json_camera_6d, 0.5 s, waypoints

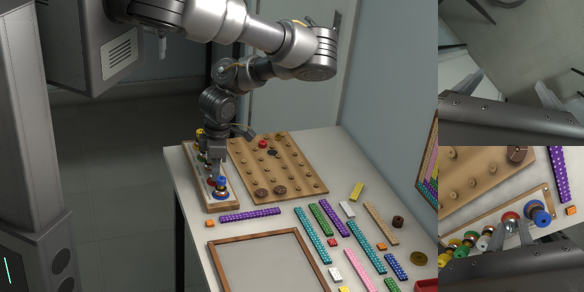R -9 69 1584, -3 82 58, 2 58 -82, 28. L -231 -302 1904, -4 82 57, -88 -30 37, 110. Camera 1010, 3 -82 -57
{"right": {"position": [-0.009, 0.069, 1.584], "rotation": [0.999, 0.017, 0.036, 0.019, 0.576, -0.817], "gripper": 0.028}, "left": {"position": [-0.231, -0.302, 1.904], "rotation": [-0.475, 0.486, -0.733, -0.879, -0.296, 0.374], "gripper": 0.110}}

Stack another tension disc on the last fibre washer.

{"right": {"position": [-0.010, 0.075, 1.589], "rotation": [0.999, 0.016, 0.036, 0.020, 0.567, -0.824], "gripper": 0.000}, "left": {"position": [-0.231, -0.302, 1.904], "rotation": [-0.476, 0.486, -0.733, -0.879, -0.296, 0.374], "gripper": 0.110}}
